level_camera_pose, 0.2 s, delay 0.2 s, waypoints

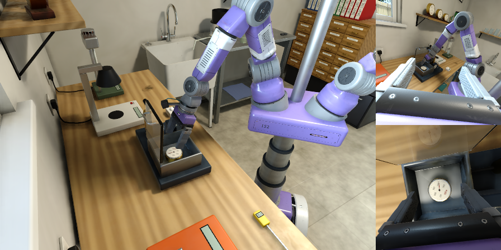R -46 590 681, -36 92 -17, -43 0 90, 91. L 486 254 488, -90 7 44, 43 -9 90, 94. Camera 739, 1 61 79, 100 -1 0
R488647420464592483457500590091 L622563372410507544543491590094

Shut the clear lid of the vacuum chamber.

R488641420465592483457500590094 L622564372410507544543491590094
